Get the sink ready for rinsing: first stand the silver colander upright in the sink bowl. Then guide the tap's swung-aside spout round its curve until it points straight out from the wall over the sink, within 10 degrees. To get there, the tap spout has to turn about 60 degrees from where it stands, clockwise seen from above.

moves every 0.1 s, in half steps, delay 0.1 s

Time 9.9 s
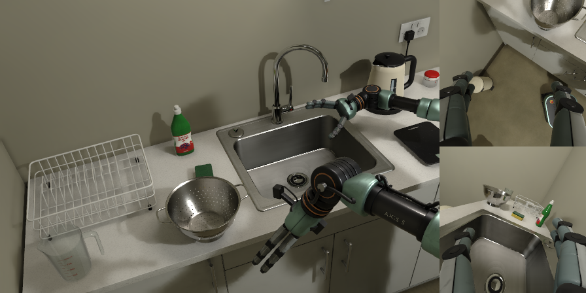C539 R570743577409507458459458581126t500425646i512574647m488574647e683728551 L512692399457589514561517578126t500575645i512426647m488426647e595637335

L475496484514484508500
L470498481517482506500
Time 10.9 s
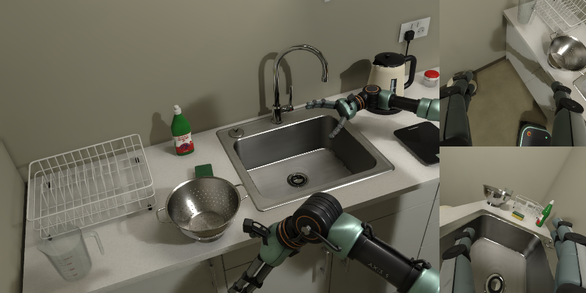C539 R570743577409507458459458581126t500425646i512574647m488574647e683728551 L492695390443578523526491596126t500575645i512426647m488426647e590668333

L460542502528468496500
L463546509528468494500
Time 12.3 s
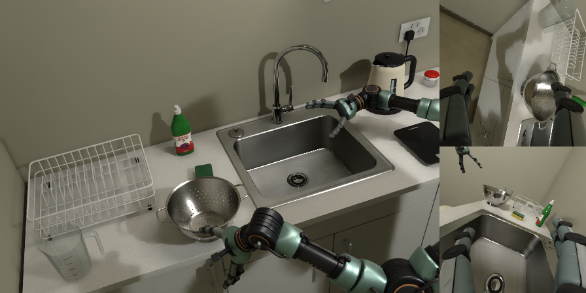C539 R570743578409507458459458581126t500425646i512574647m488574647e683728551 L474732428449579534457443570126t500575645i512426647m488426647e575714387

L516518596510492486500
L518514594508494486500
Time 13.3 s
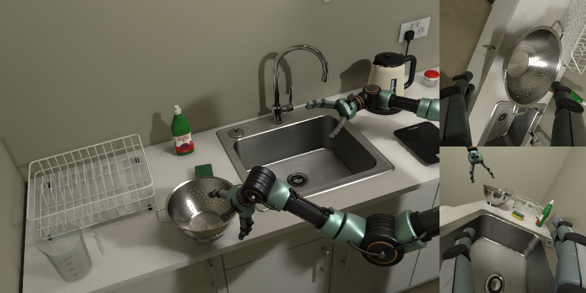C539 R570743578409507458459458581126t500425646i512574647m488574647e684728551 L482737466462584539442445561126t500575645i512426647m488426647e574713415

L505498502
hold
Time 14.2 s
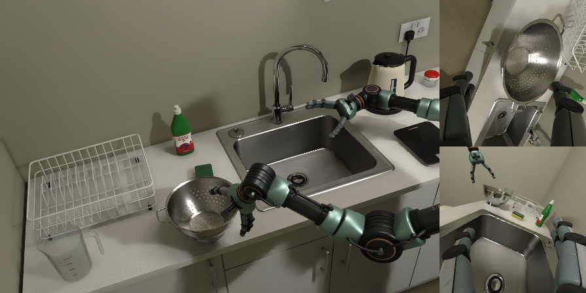C539 R570743578409507458459458581126t500425646i512574647m488574647e684728551 L482737467462584539441446560126t500575645i512426647m488426647e574713415

hold
L501504497t500492500i500509500m500509500
L500510500t500488500i500512500m500512500
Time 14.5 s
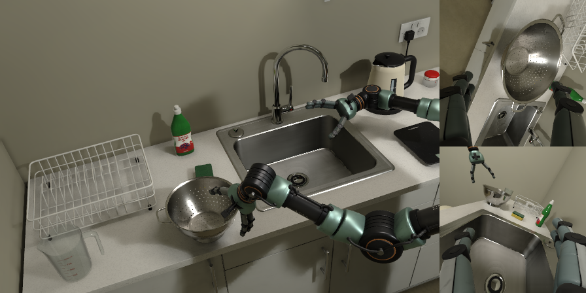C539 R570743578409507458459458581126t500425646i512574647m488574647e684728551 L482737467462584539441446560126t500575645i512426647m488426647e574713415

L496520501t500489500i500511500m500511500
L493528505t500491499i500511499m500511499
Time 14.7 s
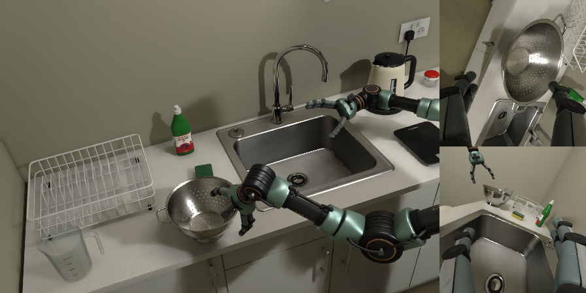C539 R570743578409507458459458581126t500425646i512574647m488574647e684728551 L482738467462584539441446560113t500566646i512436647m488436647e575713415

L493538505t500493500i500511500m500511500
L493544505t500494500i500511500m500511500
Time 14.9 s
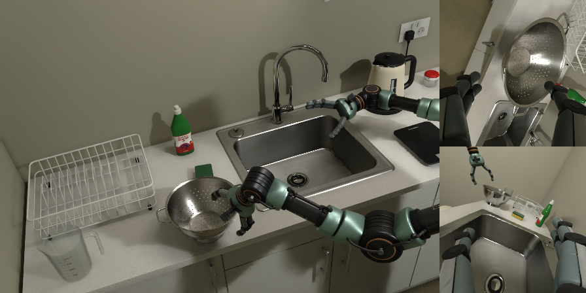C539 R570743578409507458459458581126t500425646i512574647m488574647e684728551 L481742468462584539441446560102t500561646i512442647m488442647e575713416

L493548505t500494500i500512500m500512500
L491552505t500493500i500512500m500512500
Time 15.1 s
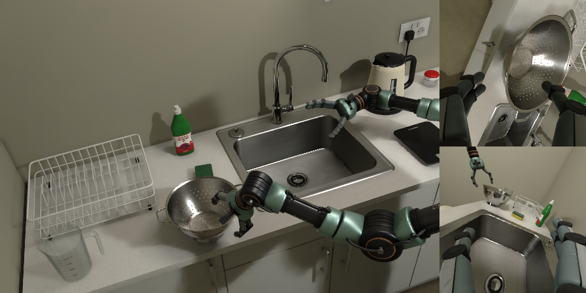C539 R570743578409507458459458581126t500425646i512574647m488574647e684728551 L480745468463584539441446560094t500558646i512447647m488447647e575713416

L492550507t500492500i500512500m500512500
L492548507t500492500i500512500m500512500
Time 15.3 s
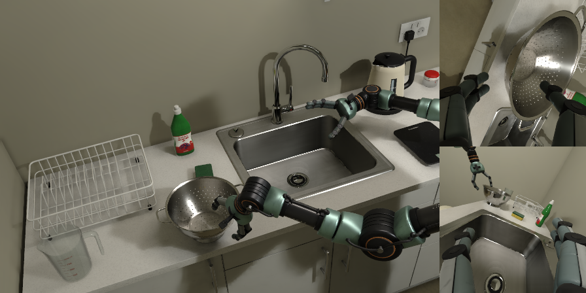C539 R570743578409507458459458581126t500425646i512574647m488574647e684728551 L479752469463584539441446560080t500553646i512456647m488456647e575712417

L493544509t500491500i500512500m500512500
L495538508t500491500i500512500m500512500
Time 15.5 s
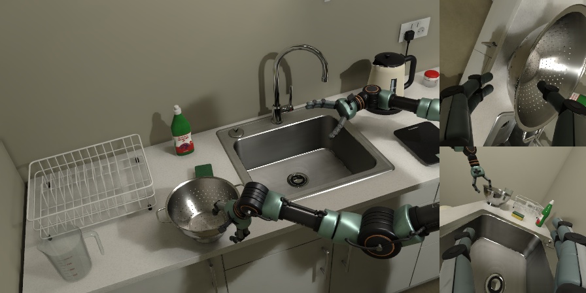C539 R570743578409507458459458581126t500425646i512574647m488574647e684728551 L478758470463584539441446560069t500548646i512462647m488462647e574711418

L496530506t500491500i500512500m500512500
L499524503t500490500i500512500m500512500
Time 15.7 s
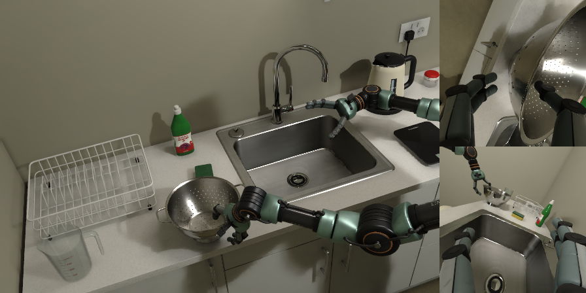C539 R570743578409507458459458581126t500425646i512574647m488574647e684728551 L477762471463584539441446560056t500543646i512469647m488469647e574710419

L500512500t500488500i500512500m500512500
L500504500t500488500i500505500m500505500
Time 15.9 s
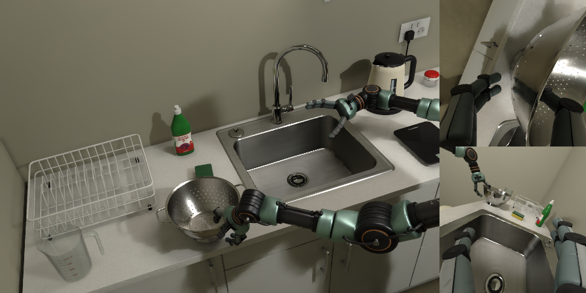C539 R570743578409507458459458581126t500425646i512574647m488574647e684728551 L477764472463584539441446560047t500539646i512475647m488475647e573710420

Lt500487500i500505500m500505500
Lt500487500
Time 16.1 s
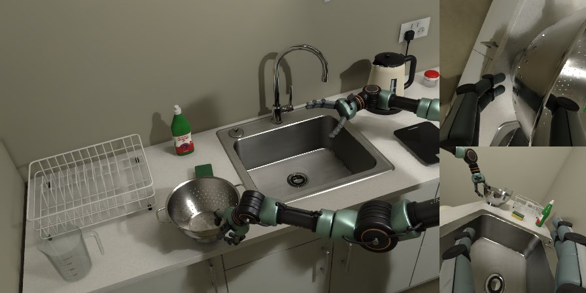C539 R570743578409507458459458581126t500425646i512574647m488574647e684728551 L477764472462584539441446560034t500531646i512480647m488480647e573709420

Lt500497499i500505499m500505499
Lt500492497i500510497m500510497
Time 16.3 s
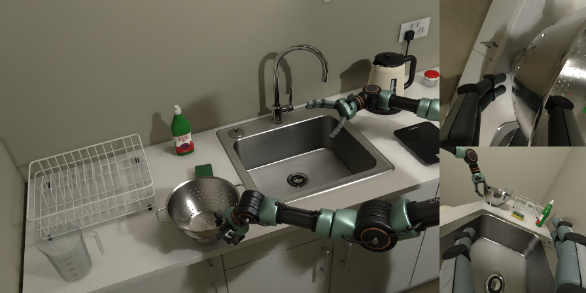C539 R570743578409507458459458581126t500425646i512574647m488574647e684728551 L476764472462584539441446560022t500522646i512482647m488482647e573709420

L503500497t500494500i500505500m500505500
Lt500496501i500503501m500503501
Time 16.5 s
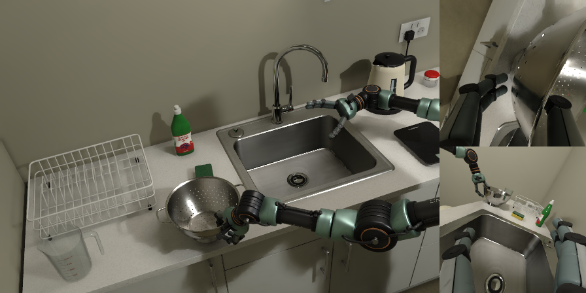C539 R570743578409507458459458581126t500425646i512574647m488574647e684728551 L476764472462584539441446560015t500520644i512487645m488487645e573709420

L504500499t500498501i500502501m500502501
L502498499t500496500i500504500m500504500
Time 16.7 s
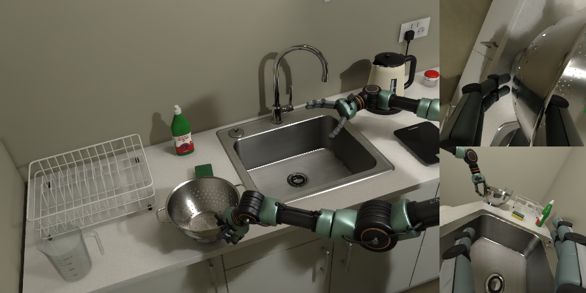C539 R570743578409507458459458581126t500425646i512574647m488574647e684728551 L477765472462584539441446560012t500517645i512488647m488488647e573709420

Lt500495500i500505500m500505500
Lt500495500i500505500m500505500
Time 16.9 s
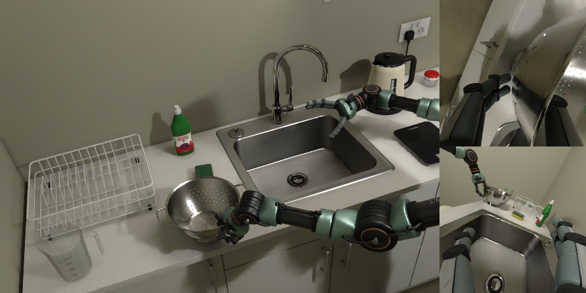C539 R570743578409507458459458581126t500425646i512574647m488574647e684728551 L476765472462584539441446560007t500515645i512490646m488490646e573709420

L503498497t500495500i500505500m500505500
Lt500495500
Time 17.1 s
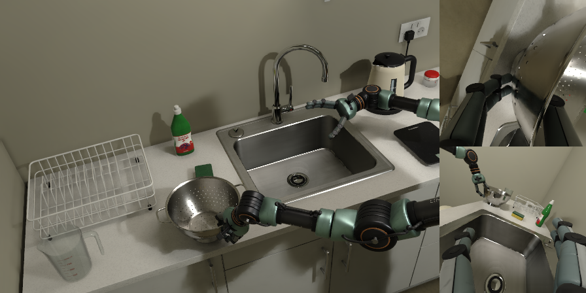C539 R570743578409507458459458581126t500425646i512574647m488574647e684728551 L476765472462584539441446560003t500513645i512492647m488492647e573709420

Lt500497499i500502499m500503499
Lt500489495i500508496m500509496
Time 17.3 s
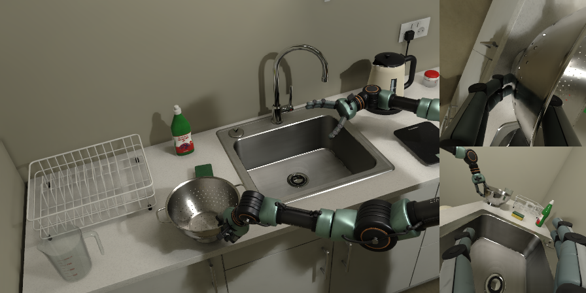C539 R570743578409507458459458581126t500425646i512574647m488574647e684728551 L476765472462584539441446560000t500510645i512495646m488495647e573709420

L503498497t500481489i500514492m500515492
L503488497501500502500t500479488i500515492m500516491
L503476497503500503500t500479488i500516492m500517491
L503456497507500506500t500480489
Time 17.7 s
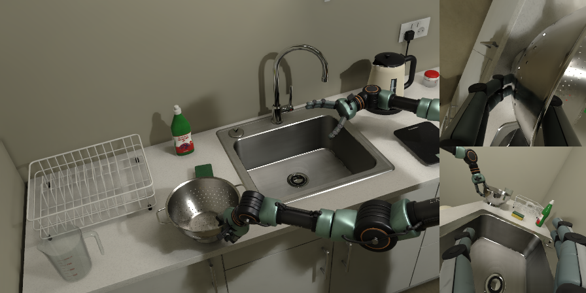C539 R570744578409507458459458581126t500425646i512574647m488574647e684728551 L477765472462584539442446560000t500509645i512496646m488495646e573709420

L503442497509500507500
L504434499510500509500
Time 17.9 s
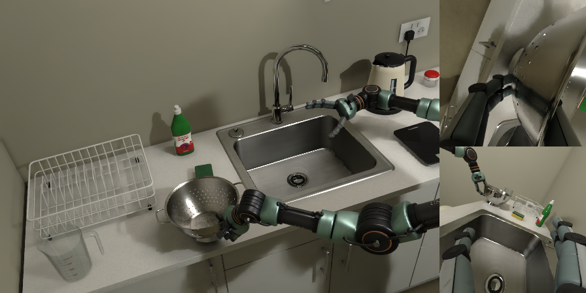C539 R570744578409507458459458581126t500425646i512574647m488574647e684728551 L477762472461583540442444559000t500509645i512495646m488495646e574711419

L504432499510500511500
L504448499
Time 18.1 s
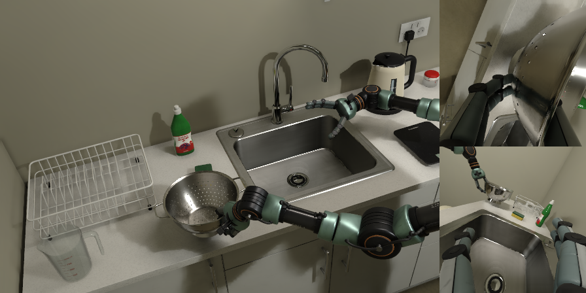C539 R570743578409507458459458581126t500425646i512574647m488574647e684728551 L476755472459580543444441558000t500509645i512495646m488495646e575713417

L501462497507500506500
L503478497
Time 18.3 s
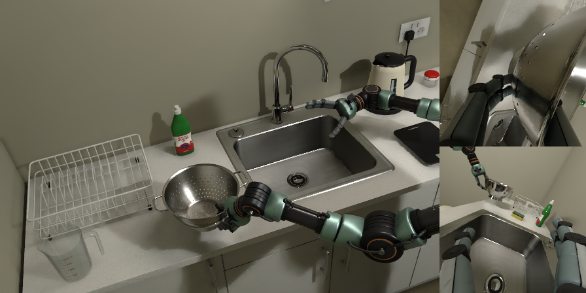C539 R570743578409507458459458581126t500425646i512574647m488574647e684728551 L477749472457578545446438556000t500509645i512495646m488495646e576714416

L503490497
hold
